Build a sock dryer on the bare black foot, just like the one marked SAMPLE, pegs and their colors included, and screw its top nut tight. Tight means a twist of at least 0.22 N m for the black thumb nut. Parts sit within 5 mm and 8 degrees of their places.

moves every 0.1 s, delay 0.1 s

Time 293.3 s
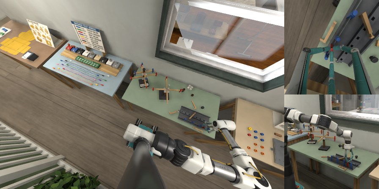C567 R673771267500600500540500592008t500490698i510505699m492505699e640652194

R498465500
R497458500500501500500
R493455502500502500500
R479456512500507500500
R463458521500513500500e498499494
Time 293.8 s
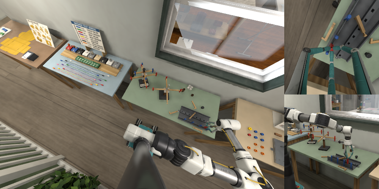C567 R673759267500600500540500591008t500490698i510505699m492505699e638648190

R448461531500518500500
R439462536501521500500
R435462538501522501500
R434463538501523501500
R434463538500523501500
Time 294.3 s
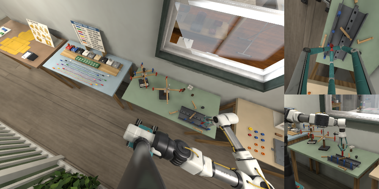C567 R655743278501600501559499580008t500490698i510505699m492505699e638647189

R434463538500523501500
R433465538500523501500e512512534
R432468538501523501500e511512540
R432473539501523501500e511511547
R430480540501523501500
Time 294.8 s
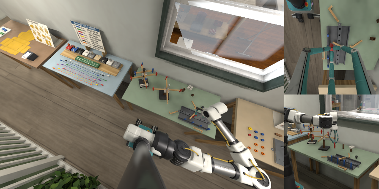C567 R629731293500600501581499559008t500490698i510505699m492505699e642652201

R429486541501523501500
R428491542500523501500
R428495542501523501500i485493494
R427497542501524501500
R427498542501524501500
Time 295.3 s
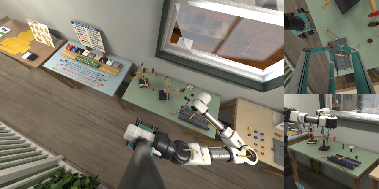C567 R602725308500600502595500532008t500490698i510505699m492505699e645660226

R428498541501523501500e483518578
R433499538501521501500e480513572
R441499533501518501500
R455499524501514501500
R470498516501510500500
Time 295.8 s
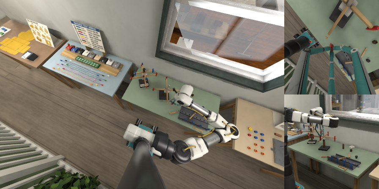C567 R576725323500600503600500503008t500490698i510506699m492505699e639667256

R482499509
R490499504
hold
hold
R498499500
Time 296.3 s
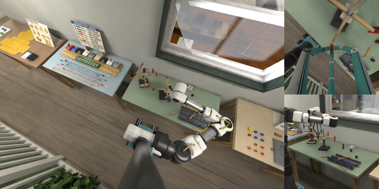C567 R569725327500600504600500494008t500490698i510506699m492505699e636668264

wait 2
R499503498501498498500
R498506496502496497500
R498506496502496496500
hold
R499502499
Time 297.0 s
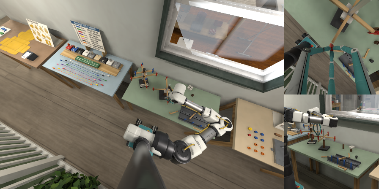C567 R569727327502600505600498497008t500490698i510506699m492505699e635669264

R499503500i485492494m515494494
R499505500
R499507500
R498513500
R498519500
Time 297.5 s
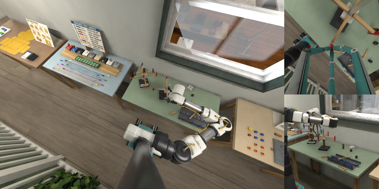C567 R569729327503600506600497498008t500490698i510506699m492505699e635670264

R498524500
R499525500
R499522500501500500500
R499517500
hold
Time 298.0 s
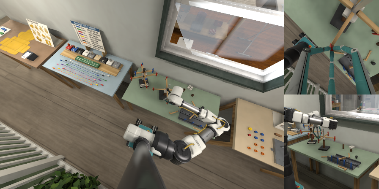C567 R569737327503600506600497497008t500490698i510506699m492505699e634674263

hold
hold
hold
hold
Rt500504499i492496497m507496497
Rt500501500i500500501m500500501
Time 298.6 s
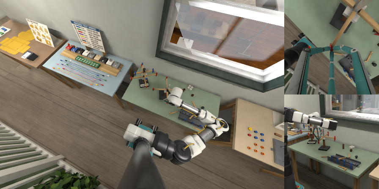C567 R569740327503600506600497497008t500490698i510506699m492505699e634676262

Rt500499500i501500500m499501500
Rt500498500i501501500m499501500
Rt500498500i501501499m499501499
Rt500497500i502501500m498501500
Rt500494500i506503500m493504500
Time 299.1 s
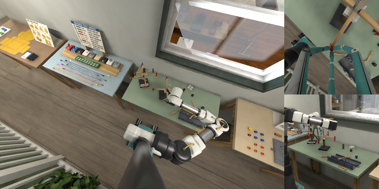C567 R569740327503600506600497497014t500487699i512507699m490507699e634676262

hold
Rt500496501
Rt500498501
Rm499500500
Rt500499500
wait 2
R498494499
R499487499
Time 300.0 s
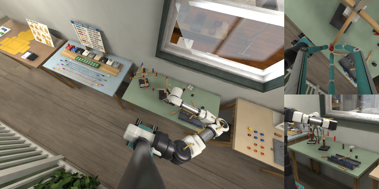C567 R569740327503600506600497497028t500480699i518510700m482510700e634676262

R501477499
R508471501500499500500t500497500i502502500m497501500
R527475509500497500500t500492500i507504500m493504500
R548483517500495500500t500491500i508505500m492505500e513481478
R565491523500494500500e514483473
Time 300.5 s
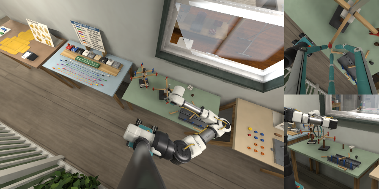C567 R570734328503600507600497498032t500478699i519511700m481511700e636672262

R574496526500492500500e513486472
R575500528501489499500e510489477
R573504530501486499500
R567512534502478498500
R561519538502470498500
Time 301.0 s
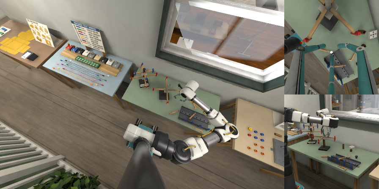C567 R598731339502600507599497510048t500470699i526515700m474515700e640667253

R553529543503459497500
R546537546504450496500
R540544549505443494500e489512523
R536548551506439493500e486513528
R535549553507437492500e482514533
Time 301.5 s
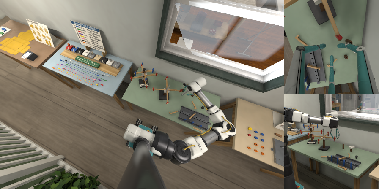C567 R619743356500599510580494559048t500470699i526515700m474516700e637669258

R534549553507437491500e478515537
R531546549507441491500
R526540543507448491500
R519530532506460493500
R512520522504472495500
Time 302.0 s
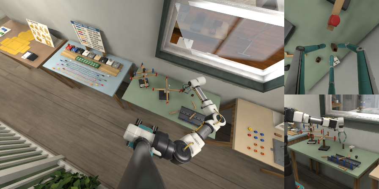C567 R632762376497598517513483598048t500470699i526515700m474516700e629675272

R506511512503484497500
R503505506502491498500
R501502502
hold
hold
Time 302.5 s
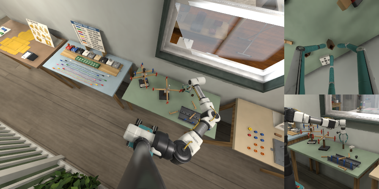C567 R635767382497598520487479597048t500470699i526515700m474516700e625677277

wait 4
R499498499
hold
hold
R498502499
R498506499
R498514499
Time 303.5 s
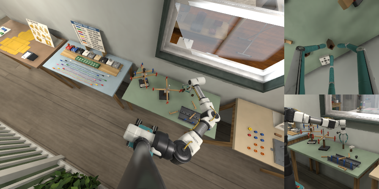C567 R635768382497598521486479597048t500470699i526515700m474516700e625677277

R498519499500500499500
R498519499
R498516498
R498510498
hold
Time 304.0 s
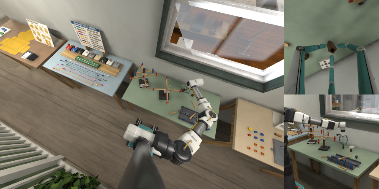C567 R635774382497598521486479597048t500470699i526515700m474516700e623680278

hold
Rt500503500i497498500m503498500
Rt500505500i495497500m504497500
Rt500505500m504497500
Rt500505500i496497500m504497500
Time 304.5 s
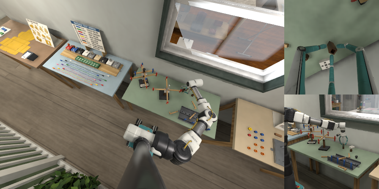C567 R635776382497598521486479597040t500474699i522513700m477513700e623681278

Rt500505500i496497500m505497500
Rt500505500i495497500m505498500
Rt500505500i495498500m505498500
Rt500505500i495498500m505497500
Rt500505500i499500500m501500500
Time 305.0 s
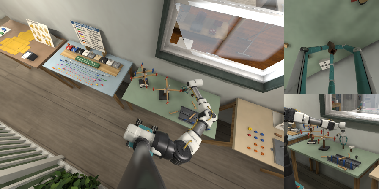C567 R635776382497598521486479597026t500482699i517509700m483510700e623681278

Rt500505500
Rt500505500
Rt500505500
Rt500502499i495497498m505497498
Rt500504498i490494497m510494497
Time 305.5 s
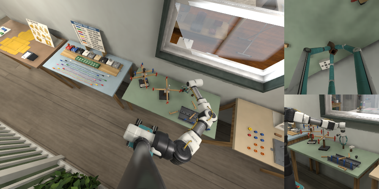C567 R635776382497598521486479597021t500489700i517510700m483510700e623681278

Rt500508497i485492495m515491495
Rt500509497i485493495
Rm514494495
Rt500508497i485494495
Rm515495495
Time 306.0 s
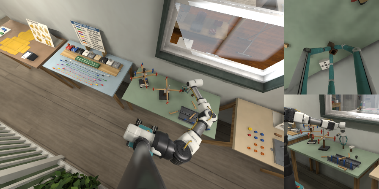C567 R635776382497598521486479597017t500491698i515508699m484508699e623681278

Rt500507497
hold
hold
R499493500
R498486500
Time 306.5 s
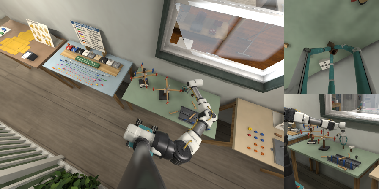C567 R635776382497598521486479597017t500491698i516508699m485508699e623681278

R496474499499498500500
R491464498499495500500e509482497
R479453496499489499500
R467445493498482499500t500506498i484495494
R456440491497476499500
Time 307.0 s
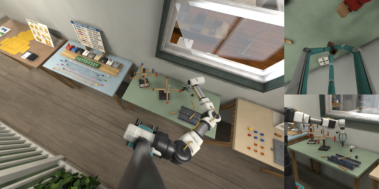C567 R632765381497598520480480596017t500491698i516508699m485508699e625676277

R452438490497473499500
R449438490497471499500
R449438490497471500500e504473503
R448437491498471500500m516495495e502472505
R448437491498471500500e500472507
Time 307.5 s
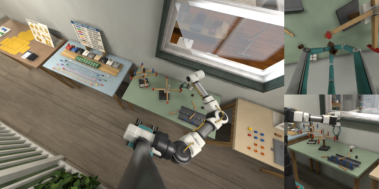C567 R613741377492599515447483583017t500491698i515508699m485508699e629667275

R448437491498471501500e498473508
R448438490498471501500
R449438490499471501500t500505499i484495495
R449438490499471501500
R449437490500471502500
